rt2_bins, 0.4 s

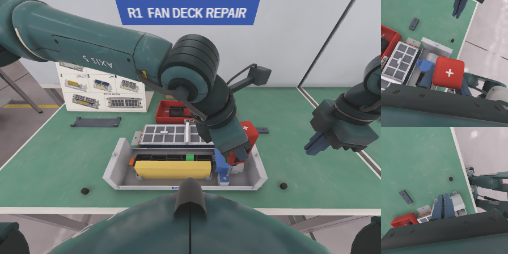R 322 -320 181, 0 0 -100, -98 18 0, 4. L 295 -105 235, 8 -50 -86, -99 -17 1, 42. Base. Head 0 47. Camera 109 0 496, 68 0 -73, 0 -100 0

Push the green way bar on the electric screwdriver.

0 128 128 128 128 128 128 239 130 128 113 129 128 128 181 128 128 128 128 128
